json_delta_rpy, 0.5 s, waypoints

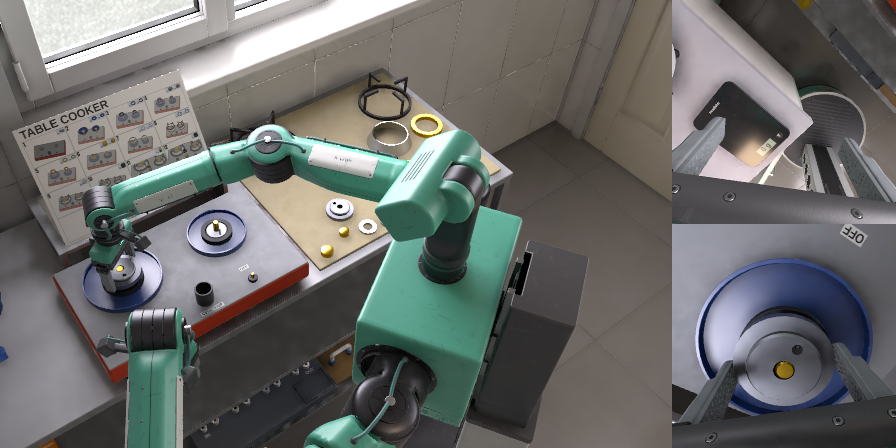R 767 -17 111, 1 0 -100, -11 99 0, 91. L 406 312 322, 0 0 -100, 0 -100 0, 110. Base. Camera -18 764 1428, 22 -63 -75, -93 -36 3

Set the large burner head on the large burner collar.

{"right": {"position": {"x": 0.2, "y": -0.4, "z": -9.4}, "grip": 0.95}, "left": {"position": {"x": -0.1, "y": -0.3, "z": 0.1}}}
